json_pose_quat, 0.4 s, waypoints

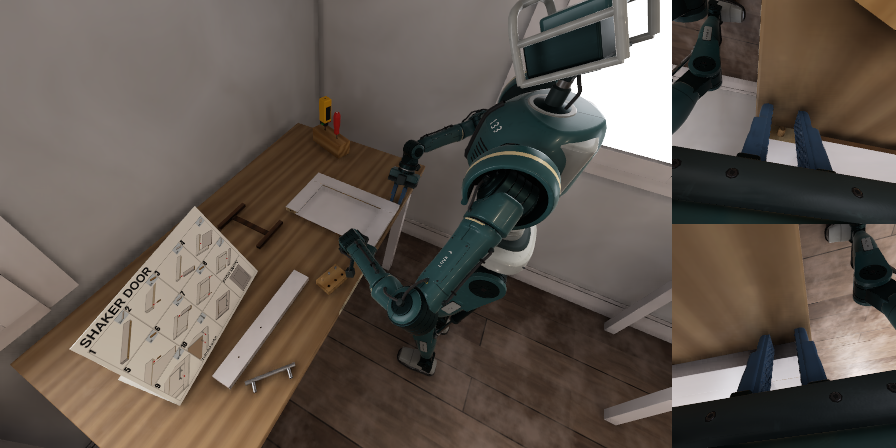R 350 -104 818, 1 42 -91, -100 1 0, 24. L 353 199 816, -1 -50 -87, 100 -2 0, 24. Base. Camera 137 825 1719, 30 -58 -75, -88 -48 2
{"right": {"position": [0.350, -0.104, 0.818], "rotation": [0.153, -0.687, 0.694, 0.150], "gripper": 0.024}, "left": {"position": [0.353, 0.199, 0.816], "rotation": [0.182, 0.690, 0.676, -0.184], "gripper": 0.024}, "base": [0.000, 0.000, 0.000]}

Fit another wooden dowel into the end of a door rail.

{"right": {"position": [0.354, -0.097, 0.839], "rotation": [0.154, -0.687, 0.694, 0.150]}, "left": {"position": [0.354, 0.207, 0.839], "rotation": [0.183, 0.694, 0.673, -0.181], "gripper": 0.021}}
